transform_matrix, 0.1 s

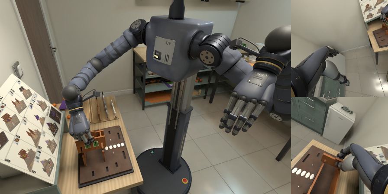R 542 -17 175, -16 8 -98, 44 90 0, 2, tips 15 39 125, 24 56 125, 7 57 125, -10 43 56, -22 42 51. L 288 426 448, 0 0 -100, -100 0 0, 96, tips 15 12 123, 21 -106 124, 4 -106 125, -13 -107 122, -28 -104 102. Base. Camera 720 514 731, -58 -61 -54, -73 68 3
right matrix: -0.884 0.438 -0.162 0.542 0.430 0.899 0.080 -0.017 0.181 0.001 -0.984 0.175; gripper: 0.002; thumb: 0.015 0.039 0.125; index: 0.024 0.056 0.125; middle: 0.007 0.057 0.125; ring: -0.010 0.043 0.056; little: -0.022 0.042 0.051
left matrix: 0.000 -1.000 -0.001 0.288 -1.000 0.000 -0.001 0.426 0.001 0.001 -1.000 0.448; gripper: 0.096; thumb: 0.015 0.012 0.123; index: 0.021 -0.106 0.124; middle: 0.004 -0.106 0.125; ring: -0.013 -0.107 0.122; little: -0.028 -0.104 0.102
base: 0.000 0.000 0.000

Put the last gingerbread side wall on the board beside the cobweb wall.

right matrix: -0.885 0.437 -0.161 0.542 0.429 0.899 0.084 -0.018 0.181 0.005 -0.983 0.173; gripper: 0.000; thumb: 0.016 0.054 0.120; index: 0.023 0.049 0.123; middle: 0.006 0.051 0.122; ring: -0.010 0.042 0.056
left matrix: 0.000 -1.000 0.000 0.288 -1.000 0.000 -0.001 0.426 0.001 0.000 -1.000 0.448
